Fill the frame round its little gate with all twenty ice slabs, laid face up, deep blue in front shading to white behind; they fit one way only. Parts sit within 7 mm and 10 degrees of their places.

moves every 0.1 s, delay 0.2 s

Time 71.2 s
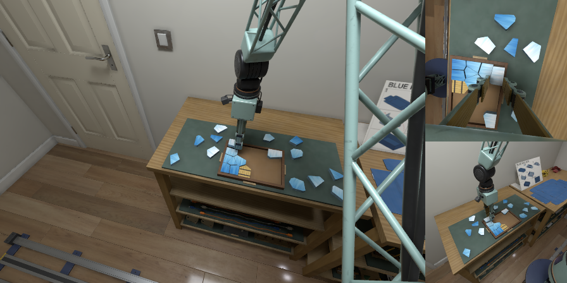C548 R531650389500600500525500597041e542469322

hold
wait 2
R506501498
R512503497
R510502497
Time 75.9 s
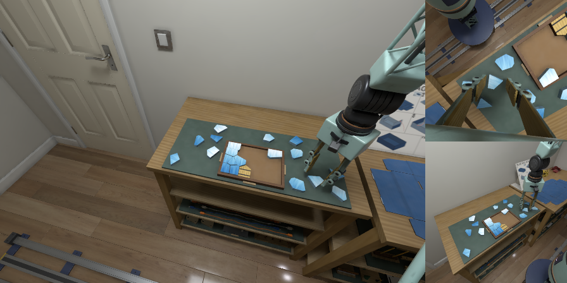C548 R600650347500600500446500584062e583458300

R500521500
R499515499
R500508500
hold
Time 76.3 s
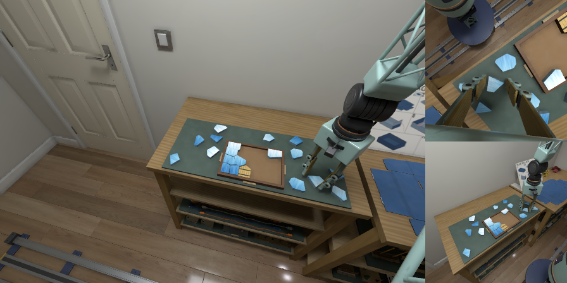C548 R600657347500600500446500584062e586462307

hold
R500499500500500500482
R500500500
hold
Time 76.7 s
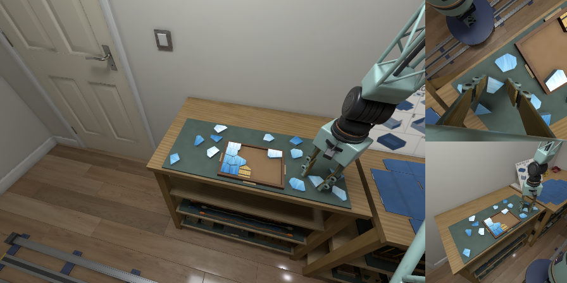C548 R600657347500600500446500584062e586462308

hold
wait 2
R500500500500500500493
R500500500500500500504
hold
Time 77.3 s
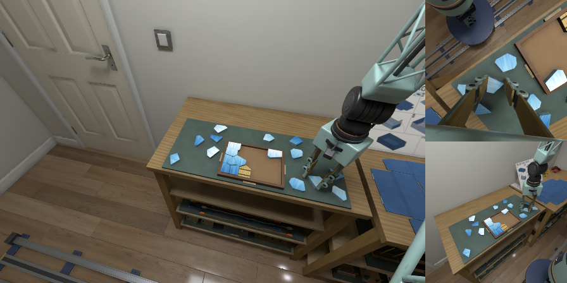C548 R600657347500600500446500584050e586462308

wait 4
R500489500
R499477500500499500500
R497472501500493500500
R495476505500484500500
R490486509499471500500
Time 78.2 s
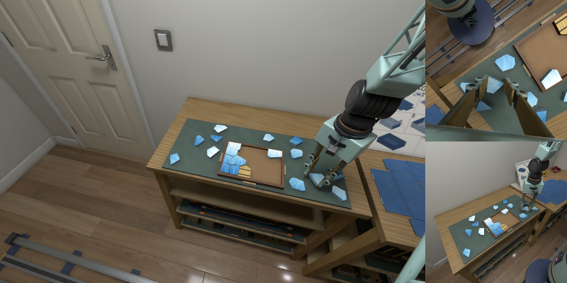C547 R600650347500600501443500582050e583458301

R485495511499460500500
R484501514500454500500
R483500513500454501500
R483500514500454501500
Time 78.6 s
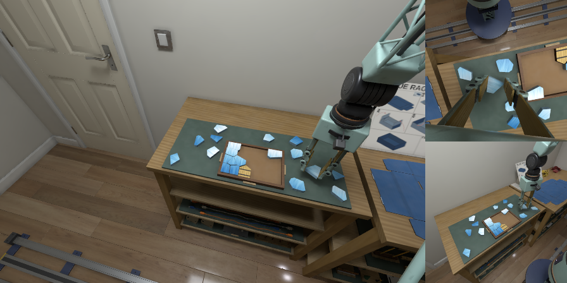C548 R594646352501600499406501533050e578457300

R483501514500454501500
R484501513501454501500
R484501513501454501500
R484502513501454501500
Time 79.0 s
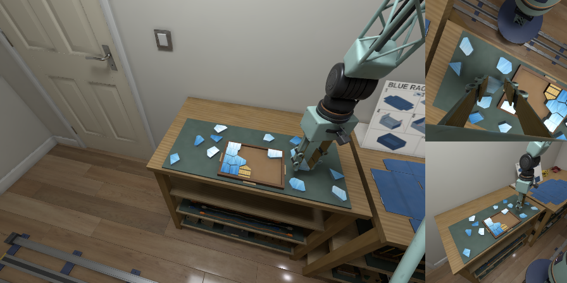C548 R587646357501600499403501475050e574458303

R483504514500453501500
R484505513500454501500
R484505513500455501500
R485504512501457501500
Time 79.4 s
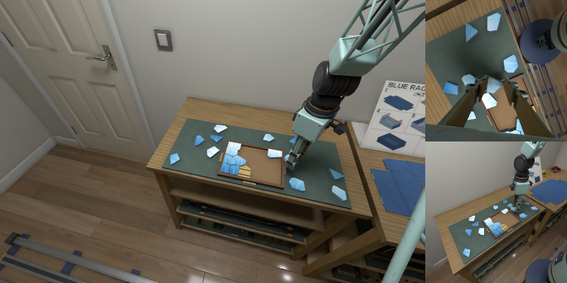C548 R581648362501600499441500419050e570460307

R485503511501460501500
R488502509501467501500
R492500507500477501500
R496501504500488501500
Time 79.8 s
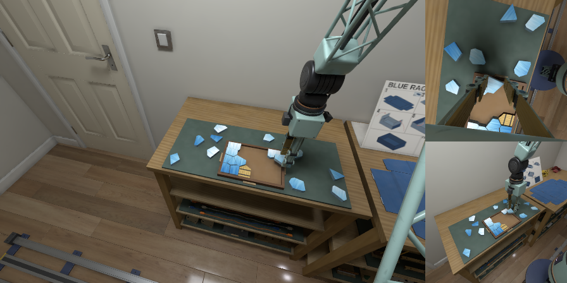C548 R575649367501600500494500400050e567461311

R498503502501495501500
R500504500
hold
hold
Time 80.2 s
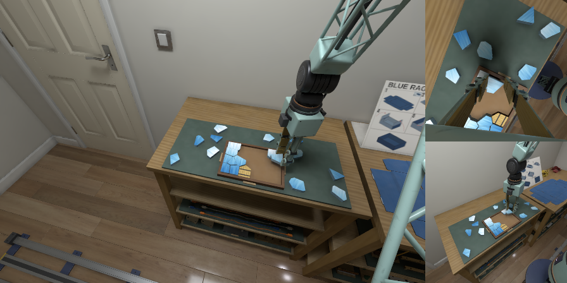C548 R573650368500600500506500400050e567462312

hold
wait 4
R500501500
R500503500500501500500
R500508500
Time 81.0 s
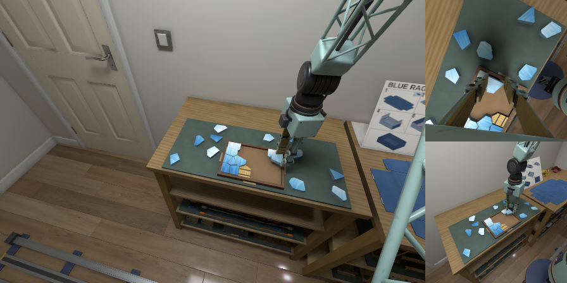C548 R574650368500600500506500400050e567462312

R500511500
R502509501
R503504501
R502501501
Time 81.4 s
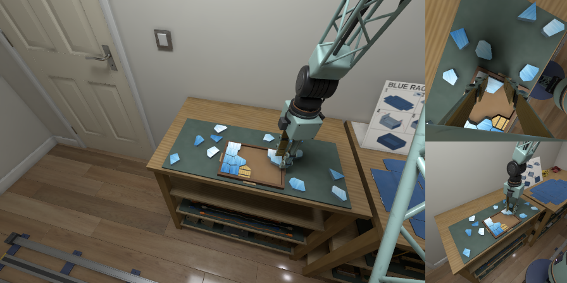C548 R574654368500600500505500400050e567464315

R501500501500500499500
hold
hold
R500500500500500500510
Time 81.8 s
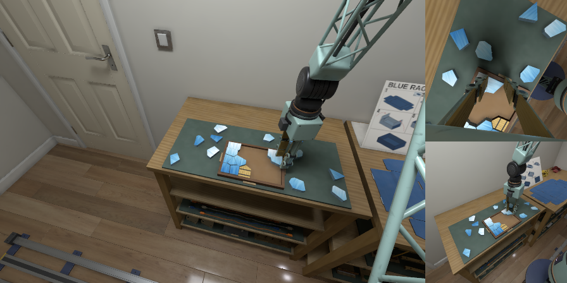C548 R574654368500600500506500400050e568464315

R500500500500500500505
hold
R500500500
R500499500
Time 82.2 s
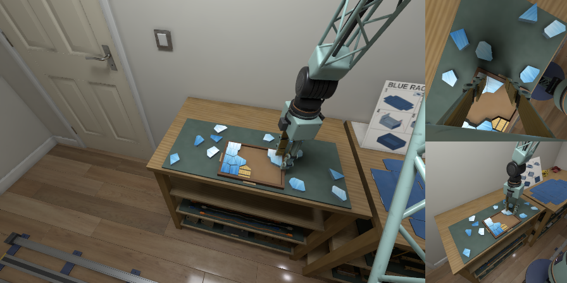C548 R574654368500600500506500400055e568464316

R500492500
R501485500500501500496
R508482498500504500500
R519485495500508500500
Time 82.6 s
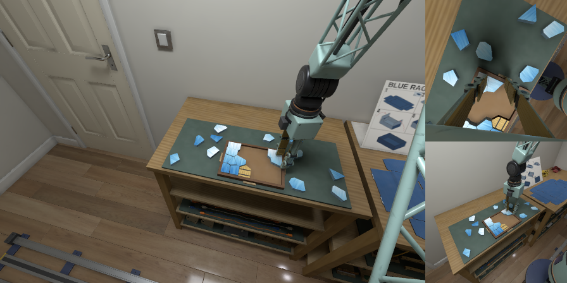C548 R574651368500600500505500400051e567463313

R535491489500514500500
R548496485500519500500
R556500483500523500500
R558502482499524500500
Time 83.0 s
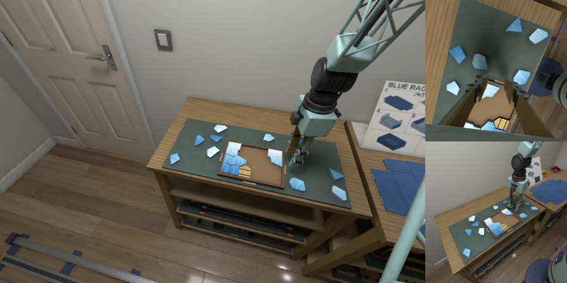C548 R587647364500600501487501401051e575460307

R558504482499524499500
R557506482499524498500
R552506483499522497500
R545505486499519497500
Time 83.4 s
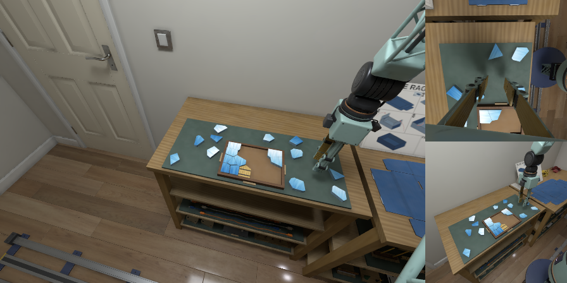C548 R611648357498600501453500412051e590461303

R532503490499513497500
R520501494499508498500
R509500497499504498500
hold
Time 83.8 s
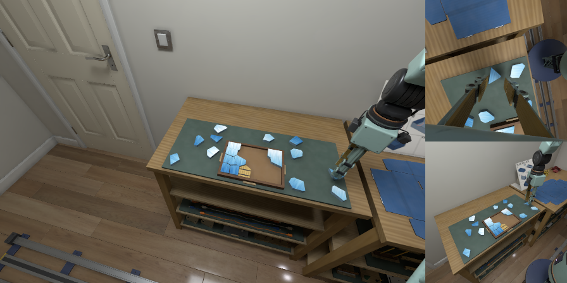C548 R626649352498600501436499423051e599462301

R500501500
hold
hold
hold
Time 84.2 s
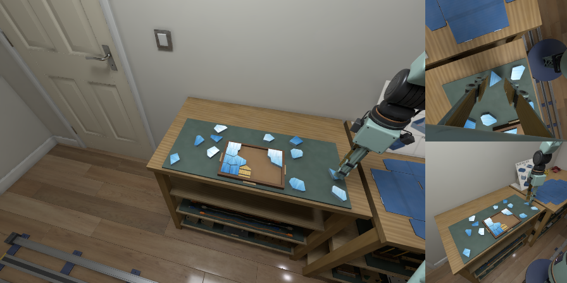C548 R626649352499600500435500424051e598462301

hold
R500510500
R500519499
R500522500
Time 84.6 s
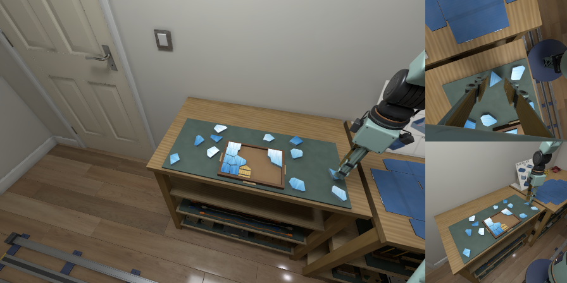C547 R627651352500600500435500424051e599463303

R500515500
R500508500
hold
hold
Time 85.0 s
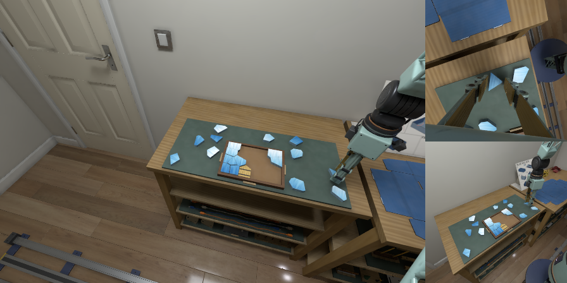C548 R626658352500600500435499424051e602467308

R500499501500500500483
R500500500
hold
hold
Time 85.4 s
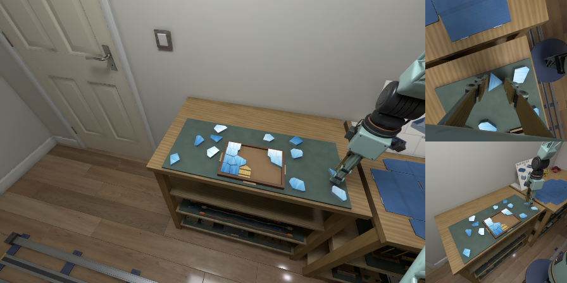C548 R626657352500600500435500424047e602467308

hold
hold
R500500500500500500494
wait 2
R500488500
R499477500500501500500
R490471500500505500500
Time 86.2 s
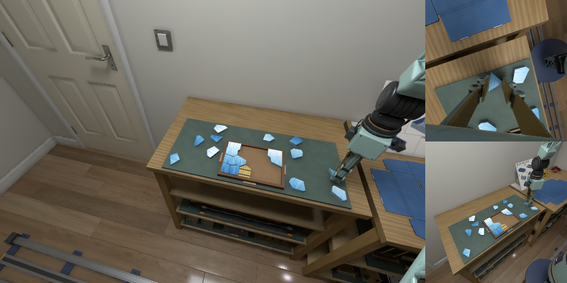C548 R626657352500600500435500424039e601466306

R479477501500511500500
R462486501499519500500
R450495502500526500500
R443501502500529501500
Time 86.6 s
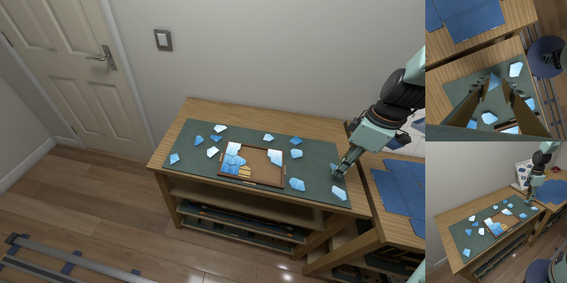C548 R621647352501600500427501432039e592459300

R442501501500529502500
R443502501500529503500
R444505501500530503500
R444507500500529503500
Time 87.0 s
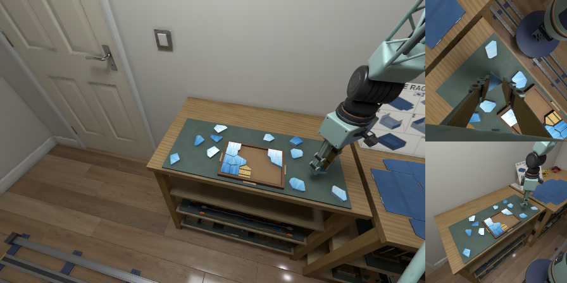C548 R594647353503600500404503473039e577457301

R446507501500528503500
R450505501500526503500
R462503500500520503500
R477502500500512503500
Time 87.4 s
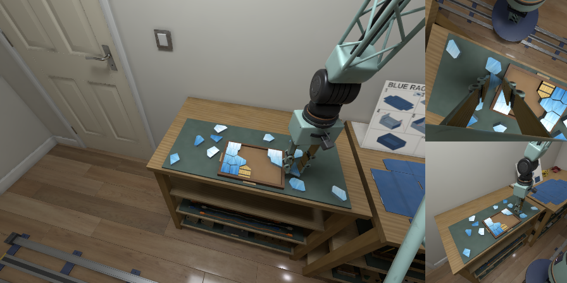C548 R575649354503600500400503509039e565458304

R490503500500505503500
R497504500
hold
hold
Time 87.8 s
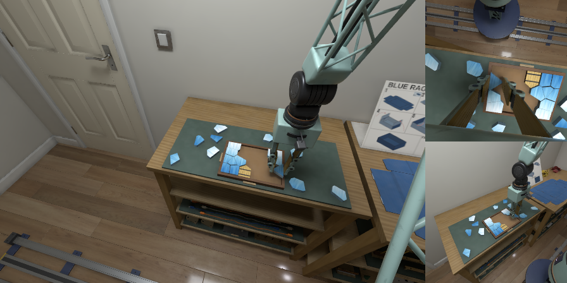C548 R566650354501600499403501524039e562458306

hold
hold
hold
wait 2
R500502500
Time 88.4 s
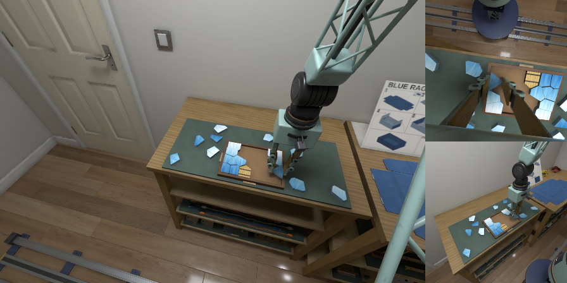C548 R566650354500600500403500524039e562458306

R500504499
R500510499501501500500
R500514500
R502512501500500500500
R503506501
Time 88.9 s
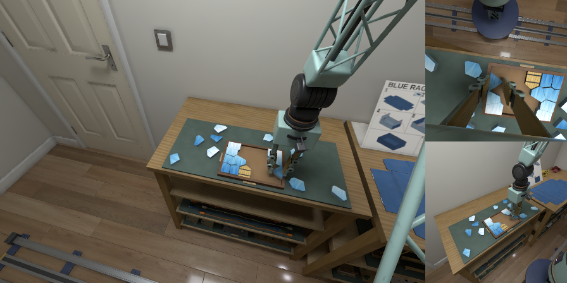C547 R566653354500600500403500525039e562460309

hold
hold
hold
R500500500500500500510
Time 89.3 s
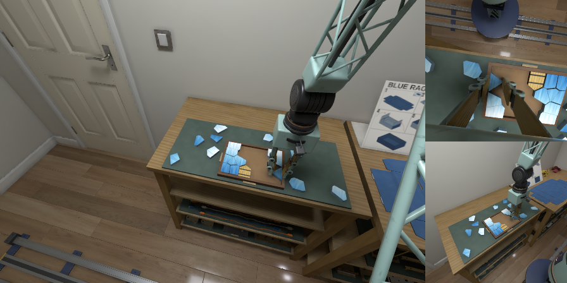C548 R567656354500600500403500525039e563461311

R500500500500500500505
hold
hold
R500499500
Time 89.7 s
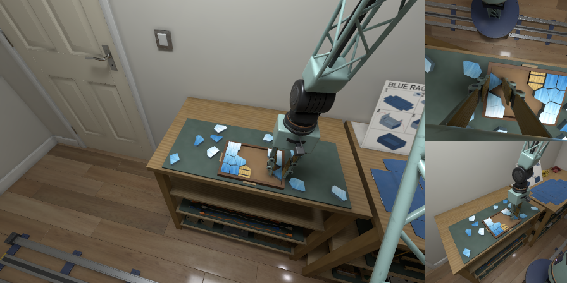C548 R567656354500600500403500525044e563461311

R500492500
R499485501500500500509
R491479504500502500500
R481480509500505500500
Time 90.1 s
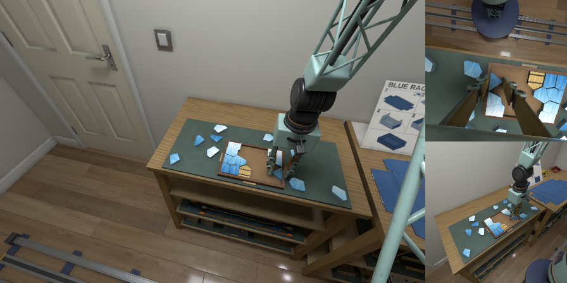C548 R566652354500600500403500525044e563459308

R465487516500508500500
R452496522499511500500
R443502526499512500500
R440502527500513501500
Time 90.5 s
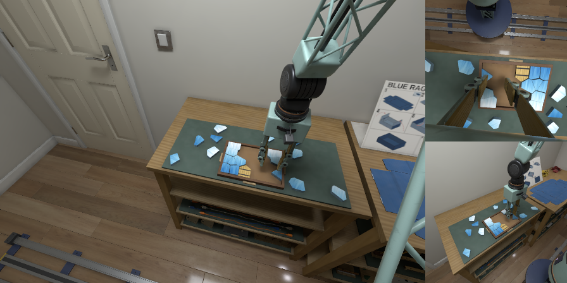C548 R550647361501600500407502537053e554458305

R440501526501513502500
R440503527501514502500
R439505527501514503500
R440506526501513503500
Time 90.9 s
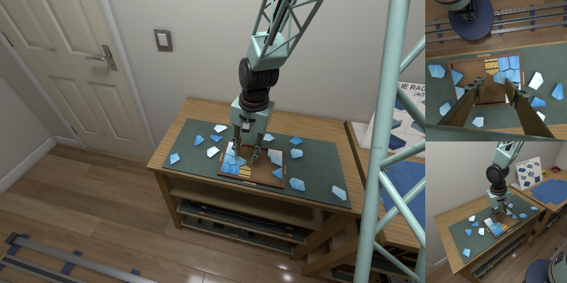C548 R526647373503600499417503555053e539462311

R446506524501512503500
R453504521501510503500
R467503516501507503500
R479502509501504503500
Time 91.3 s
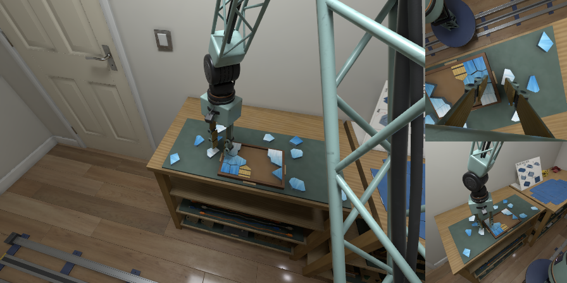C548 R506649381502600499426502567053e526468317

R491501504501502502500
R497500501501501502500
hold
hold
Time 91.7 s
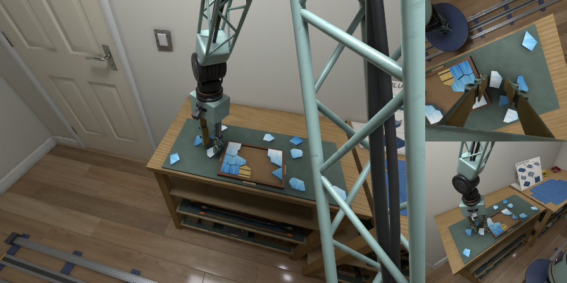C548 R501649384501600499429501570053e523470318

hold
hold
hold
R500510501
R500519501
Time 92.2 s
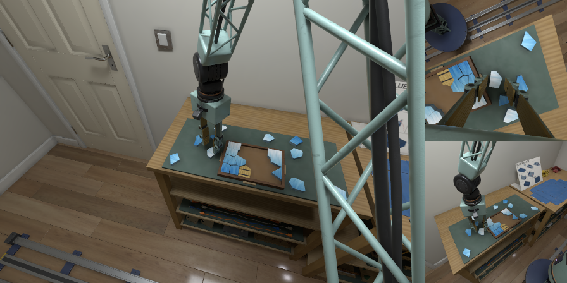C548 R501649384500600500429500570053e524470318

R500522501
R500516499
R500508499
hold
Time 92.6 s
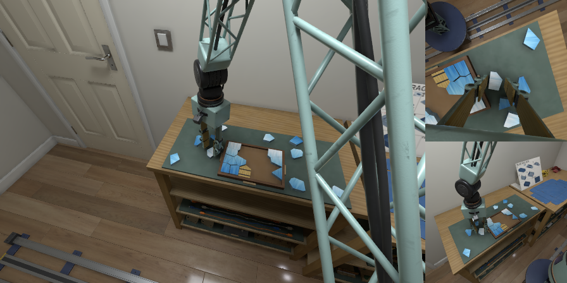C548 R501656384500600499429500570053e522474323

hold
R500500500500500500483
hold
hold
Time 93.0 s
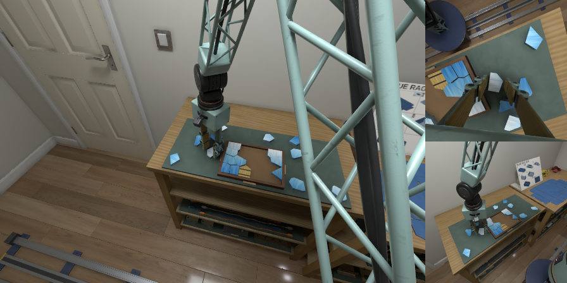C548 R501658384500600500429500570053e522474323

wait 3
R500500500500500500493
R500500500500500500504
hold
hold
